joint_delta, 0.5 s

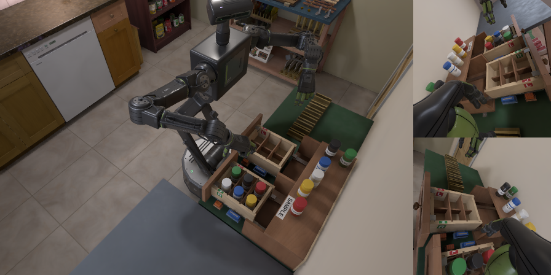R joints 27 103 -23 117 123 -57 -35, 364 -349 264, 0 1 -100, 64 77 1, 96, tips 15 -11 123, 24 102 125, 6 104 125, -10 40 67, -22 39 60. L joints 75 47 -58 117 88 -75 3, 419 93 264, 0 -1 -100, -43 90 -1, 49, tips 15 -15 124, 24 -79 125, 6 -79 125, -10 -40 66, -22 -39 59. Torso joints 455. Base. Camera 662 -938 1213, -38 48 -79, 79 61 -1

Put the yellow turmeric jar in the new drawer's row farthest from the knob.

R541227647440272253655477t499514502i500488500m500486500r500500500l500500500 L501500501500501499500500t500500500i500499500m500499500r500500500l500500500 B500500500
